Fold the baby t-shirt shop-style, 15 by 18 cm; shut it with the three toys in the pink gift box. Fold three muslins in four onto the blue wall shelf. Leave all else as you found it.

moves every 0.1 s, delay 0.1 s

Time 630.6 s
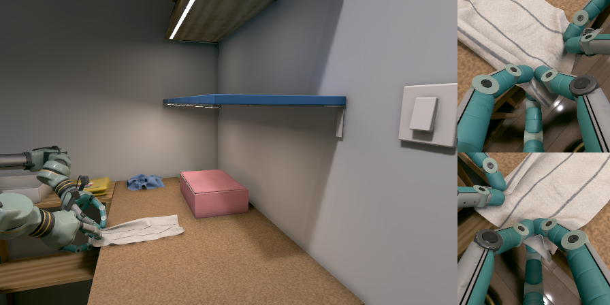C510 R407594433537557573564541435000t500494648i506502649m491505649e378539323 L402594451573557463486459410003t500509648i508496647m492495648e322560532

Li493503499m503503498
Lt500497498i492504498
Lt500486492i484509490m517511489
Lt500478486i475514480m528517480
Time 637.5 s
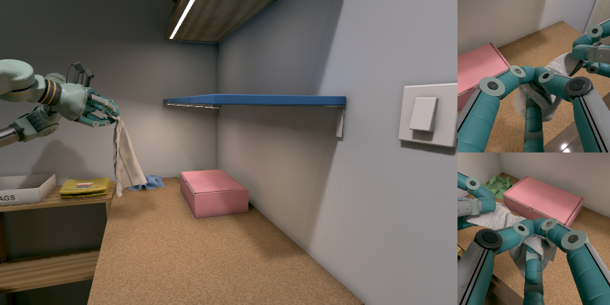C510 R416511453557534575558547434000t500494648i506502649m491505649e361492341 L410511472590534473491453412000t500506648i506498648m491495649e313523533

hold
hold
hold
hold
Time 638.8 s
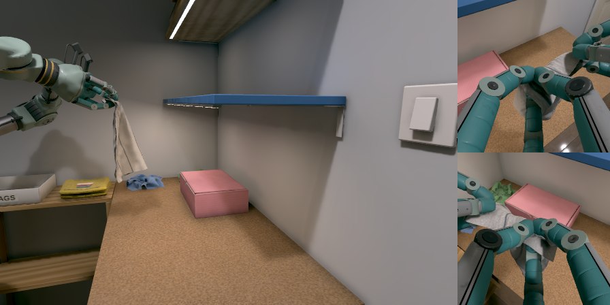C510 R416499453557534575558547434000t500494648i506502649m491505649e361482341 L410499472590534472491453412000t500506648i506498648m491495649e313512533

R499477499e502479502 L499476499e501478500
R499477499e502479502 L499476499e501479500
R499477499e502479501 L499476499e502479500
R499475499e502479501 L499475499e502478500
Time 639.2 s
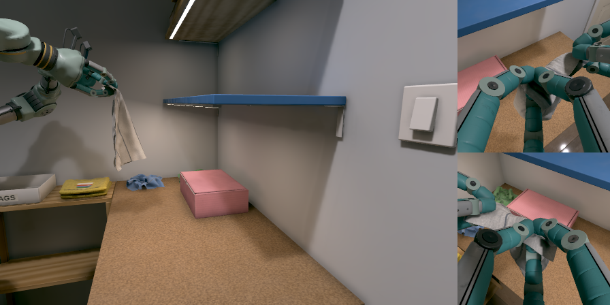C510 R416490453557534575558547434000t500494648i506502649m491505649e361473342 L410490472590534472491453412000t500506648i506498648m491495649e313503533

R499475499e502479501 L499475498e502478499
R498477499e502479501 L499476498e502479500
R498476499e502479501 L499476498e502478500
R499478499e503479501 L499478499e501479500
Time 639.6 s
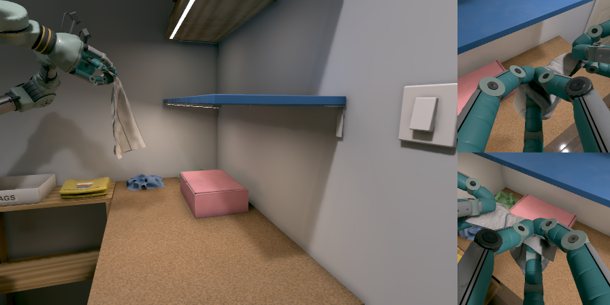C510 R416480453557534575558547434000t500494648i506502649m491505649e361462342 L410480472590534472491453412000t500506648i506498648m491495649e313492533

R499482498e504481501 L499482499e501481501
R499490498e503488501 L499489499e501489501
hold
hold
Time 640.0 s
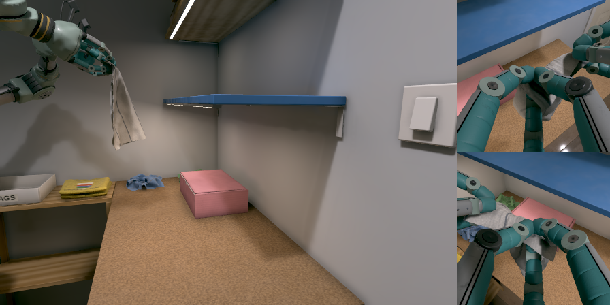C510 R416475453557534575558547434000t500494648i506502649m491505649e361456341 L410475472590534473491453412000t500506648i506498648m491495649e313486533

R499498499
hold
hold
hold
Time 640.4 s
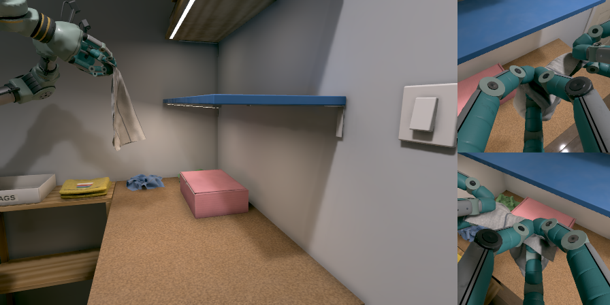C510 R416475453557534575558547434000t500494648i506502649m491505649e361456341 L410475472590534473491453412000t500506648i506498648m491495649e313486533

hold
B504501500
B511502500
B520502500
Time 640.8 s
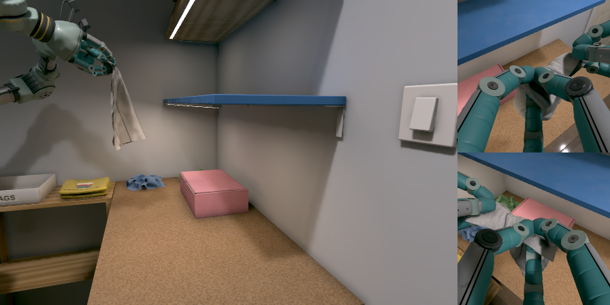C510 R416475453557534575559547434000t500494648i506502649m491505649e362456342 L410475472590534473491453412000t500506648i506498648m491495649e313486533

B528503500
B535505500
B541506500
B545506500
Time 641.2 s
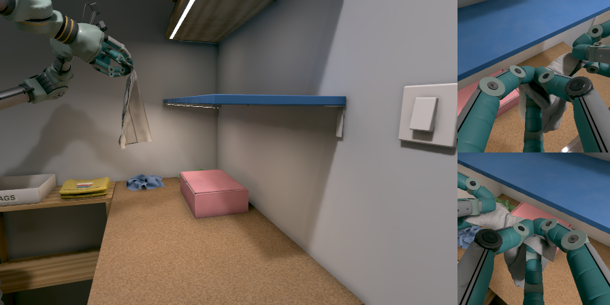C510 R432476459557534575558547434000t500494648i506502649m491505649e377457348 L426476478590535473491453412000t500506648i506498648m491495649e329487539

B549507500
B551507500
B552507500
B552507500
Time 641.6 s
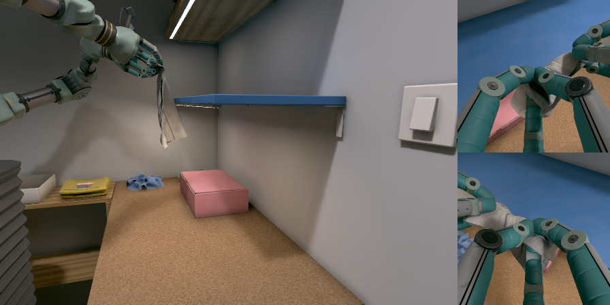C510 R449475466557534575558547434000t500494648i506502649m491505649e392456353 L443475485590534473491453412000t500506648i506498648m491495649e344486545

B550507500
B547507500
B543506500
B537505500
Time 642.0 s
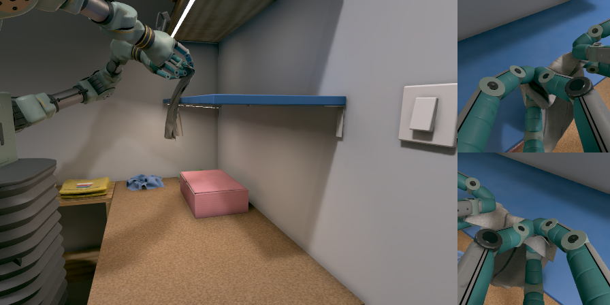C510 R472475475557534575558547434000t500494648i506502649m491505649e416456363 L465475494590535472491453412000t500506648i506498648m491495649e368486555

B531504500
B524504500
B516502500
B507501500
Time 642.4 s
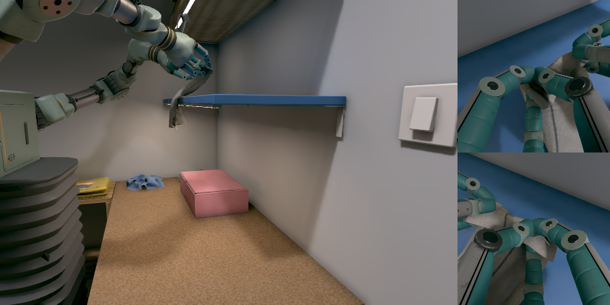C510 R481475478557534575558547434000t500494648i506502649m491505649e425456366 L475475498590535472491453412000t500506648i506498648m491495649e377486558

hold
hold
hold
hold
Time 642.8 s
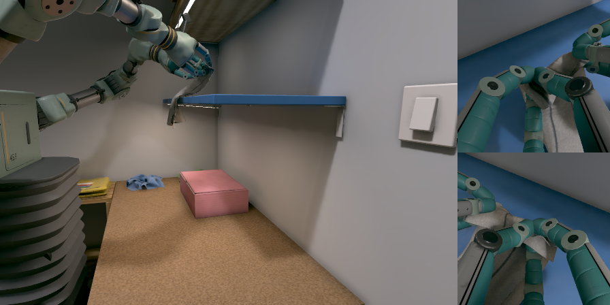C510 R481475478557534575559547434000t500494648i506502649m491505649e427456367 L475475498590534473491453412000t500506648i506498648m491495649e378486559

hold
hold
hold
hold
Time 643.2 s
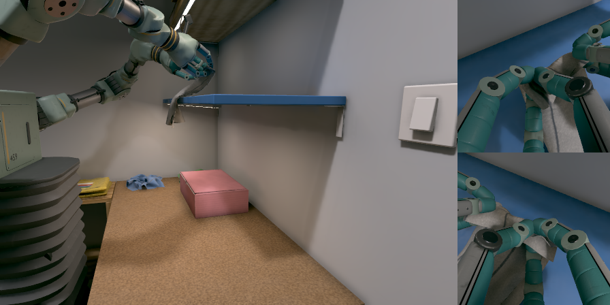C510 R482476479557534575558547434000t500494648i506502649m491505649e427456367 L476476498590535472491453412000t500506648i506498648m491495649e379486559

hold
hold
hold
hold
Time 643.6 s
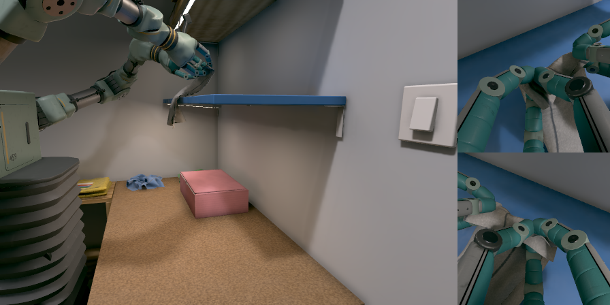C510 R482475479557534575558547434000t500494648i506502649m491505649e427456367 L475475498590534473491453412000t500506648i506498648m491495649e379486559

hold
R500499499 L500499499
R503500500 L503499500
R508501502 L508501502
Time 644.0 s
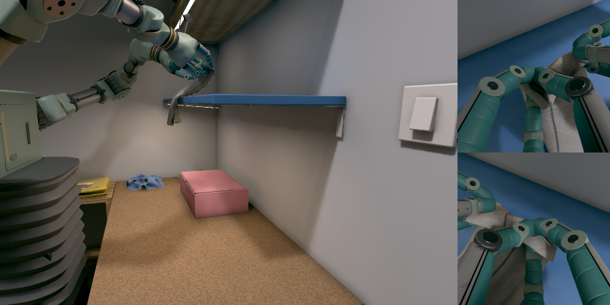C510 R482475479557534575558547434000t500494648i506502649m491505649e427456367 L476475498590534473491453412000t500506648i506498648m491495649e379486559

R512502503 L512502504
R516503504 L516503506500499500500
R519503505500501500500 L518502507
R520502505 L519502507
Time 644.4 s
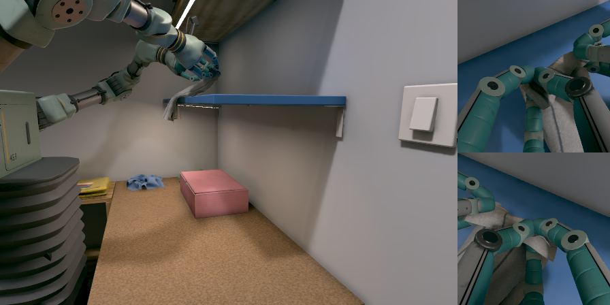C510 R487477480557534575558547434000t500494648i506502649m491505649e429458369 L481477500590535473492453412000t500506648i506498648m491495649e381487558

R520502506 L520501507
R519501506 L520500507500499499500
R519500506501501499500 L519500507
R520499505 L519500507500499499500
